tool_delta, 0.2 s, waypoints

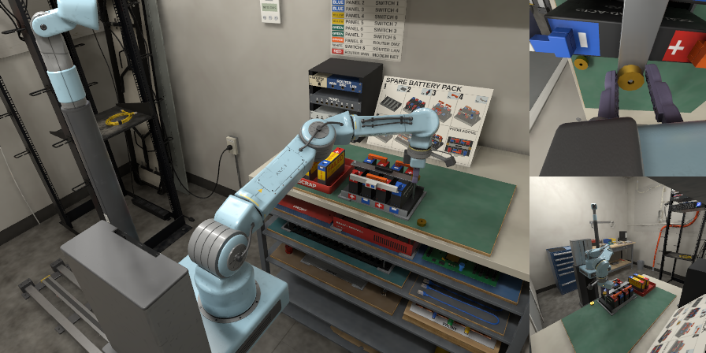R 419 707 1017, 0 100 0, 34 0 94, 29. Base. Camera 836, -5 54 84, 100 9 0

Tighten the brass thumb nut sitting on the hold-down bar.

R500501500500500500512 B500500500
